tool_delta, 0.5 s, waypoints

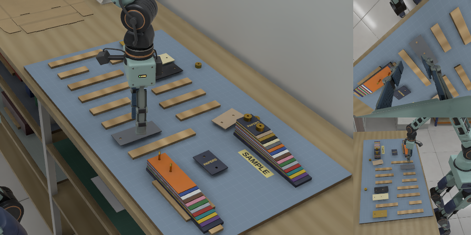R -49 793 1048, 1 100 0, -21 1 98, 55. Base. Camera 894, 3 60 80, 100 -5 0

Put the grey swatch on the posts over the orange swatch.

R514536530499501459500 B500500500
